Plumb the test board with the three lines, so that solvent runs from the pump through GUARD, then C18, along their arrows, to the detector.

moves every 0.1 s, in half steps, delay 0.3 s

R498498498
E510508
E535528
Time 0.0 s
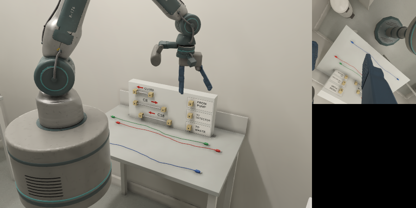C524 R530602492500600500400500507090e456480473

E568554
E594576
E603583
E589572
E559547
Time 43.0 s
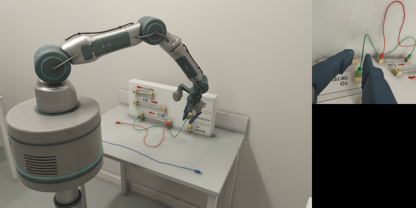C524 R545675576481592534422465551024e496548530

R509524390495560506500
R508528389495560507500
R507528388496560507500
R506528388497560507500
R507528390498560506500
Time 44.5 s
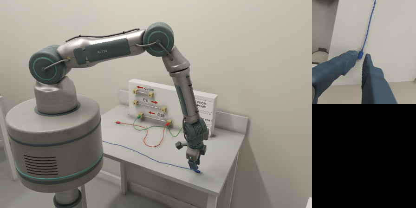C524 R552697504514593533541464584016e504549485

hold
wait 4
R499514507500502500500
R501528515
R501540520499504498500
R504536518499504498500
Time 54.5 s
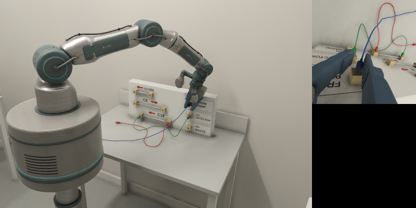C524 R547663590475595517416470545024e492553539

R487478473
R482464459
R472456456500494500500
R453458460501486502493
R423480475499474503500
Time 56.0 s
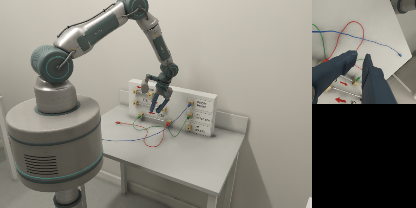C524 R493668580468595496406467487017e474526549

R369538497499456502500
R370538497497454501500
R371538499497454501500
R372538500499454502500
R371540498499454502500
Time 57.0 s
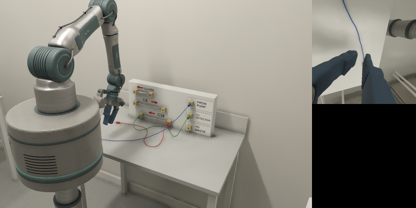C524 R432687581479593471442464427017e440534577

R470530500501490502500
R493516499501496502500
hold
hold
hold
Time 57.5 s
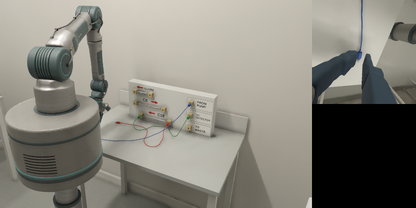C524 R415697581485593467459463417017e422543586

hold
hold
hold
R500498500
hold
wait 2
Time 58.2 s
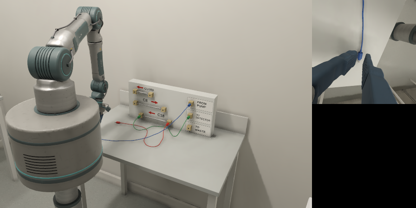C524 R415698581485593467459464416017e422544586

R498514492500494500500
R496528487500488500500
R494538483502484499500
R496536486502484499500
R497530486
R498522490
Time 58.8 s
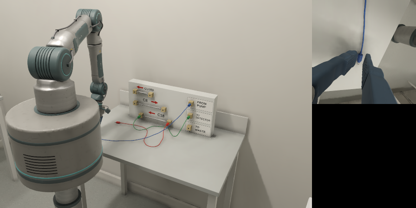C524 R415703580487593466465464414017e420548588

R497514492
R499510496
R499508496
R499512496
R498510494498500501493
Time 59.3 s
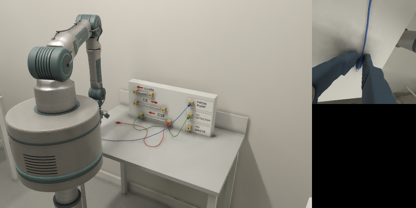C524 R414708578489593466468464412016e420553589

hold
R497510492
hold
hold
R498508494499500498497
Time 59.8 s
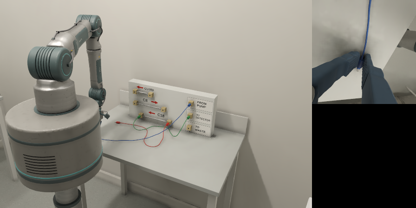C524 R414709578488594467468465412011e420554589

hold
hold
R499496496
R501480497499500498495
R510462503500508500500
R524448508502518499500
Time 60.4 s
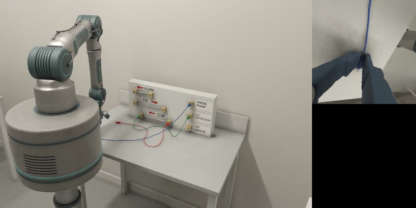C524 R414709578488593466468464412010e420554589

R548442518502534499500
R566442527502546499500
R582442535500556500500
R587444538500562500500
R590444539500564497500
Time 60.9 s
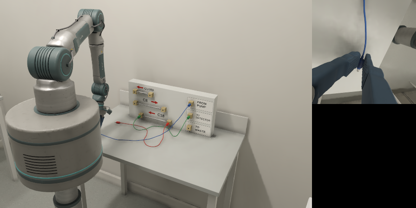C524 R421699581484594469454465418010e430543584

R588444537500564497500
R589442540503562497500
R588444538501562498500
R589444541501562498500
R588444539499564497500
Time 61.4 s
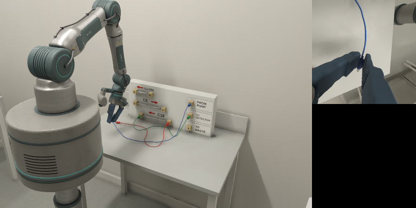C524 R443685590471594482418466454010e449533573

R591442540499564496500
R590444539501564496500
R589444540500562498500
R588448540500560498500
R580458543500550498500
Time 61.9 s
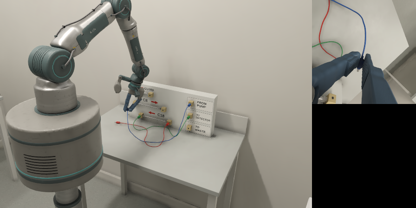C524 R466671601468595499405468504010e460526562

R566472542501538497500
R540488535501522497500
R523496525
R506500512
hold
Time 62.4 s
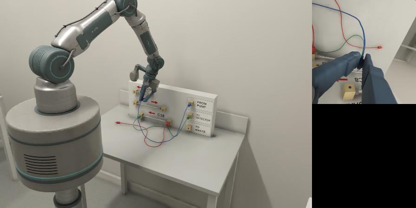C524 R486661611471595513416469544010e465526558

R496498497500500500500
hold
R498496496
R499496503
R501496515
R503496523
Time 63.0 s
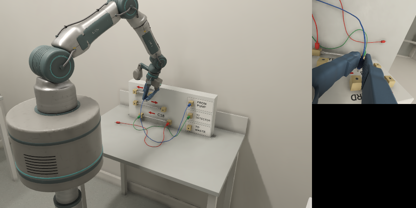C524 R488661614472595513416469545010e465527558

R506496524
R509496520
R508498519
R506498515
hold
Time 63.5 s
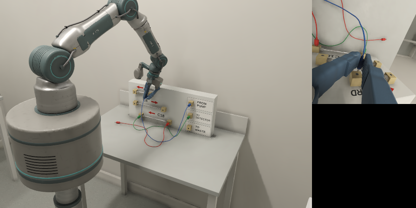C524 R490661618472595513416469545010e465530560

hold
R503496505
hold
R502496504502500499511
R501496502
R499498498
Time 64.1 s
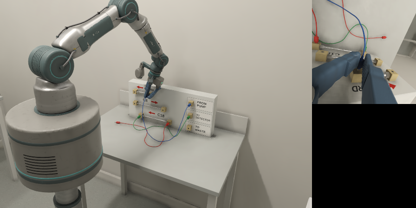C524 R490661620471595513416469545010e465532561

R492502493504500498500
R488502495505502497500
R489504497505502497500
R493506499504502495500
R499504498
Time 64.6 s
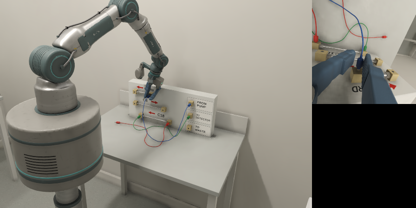C524 R490662620473595515416469545021e465531561

R501500497502500499500
R500498496
hold
hold
R497496499500500500479
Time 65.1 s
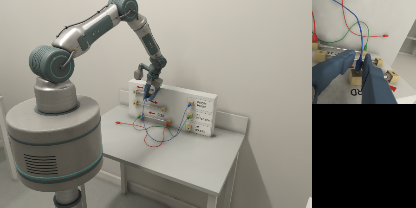C524 R490663620474595517416469545021e465531561

hold
hold
hold
hold
hold
hold
